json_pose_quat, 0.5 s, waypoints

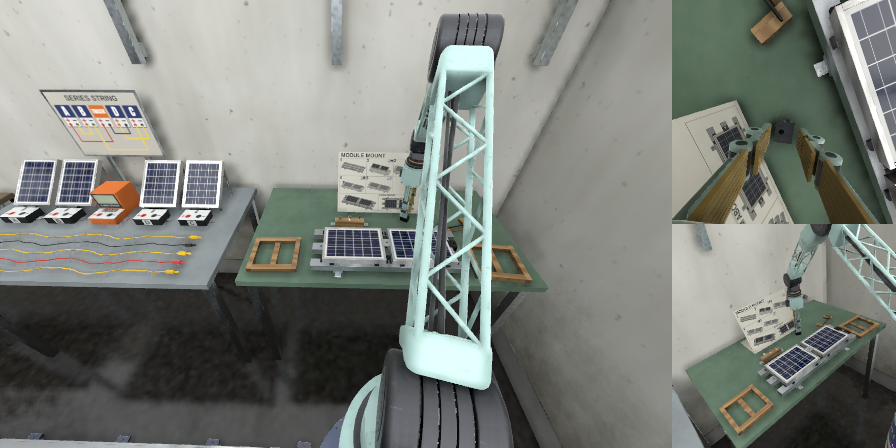R 565 -713 889, 0 0 -100, -31 95 0, 44. Base. Camera 46 156 1605, 59 -49 -64, -64 -77 0
{"arm": {"position": [0.565, -0.713, 0.889], "rotation": [0.001, -0.154, 0.988, 0.000], "gripper": 0.044}, "base": [0.000, 0.000, 0.000]}

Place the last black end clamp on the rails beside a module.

{"arm": {"position": [0.564, -0.714, 0.870], "rotation": [0.002, -0.154, 0.988, -0.001]}}
